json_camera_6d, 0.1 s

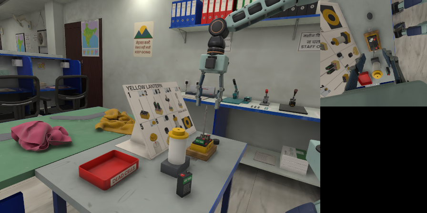R 190 -17 724, -12 99 12, 83 17 -53, 62. Base. Camera 337, 6 -98 -21
{"arm": {"position": [0.190, -0.017, 0.724], "rotation": [0.543, -0.035, 0.839, 0.831, 0.167, -0.531], "gripper": 0.062}, "base": [0.000, 0.000, 0.000]}

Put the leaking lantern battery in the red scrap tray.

{"arm": {"position": [0.201, 0.022, 0.753], "rotation": [0.539, 0.002, 0.842, 0.830, 0.167, -0.532], "gripper": 0.056}, "base": [0.000, 0.000, 0.000]}
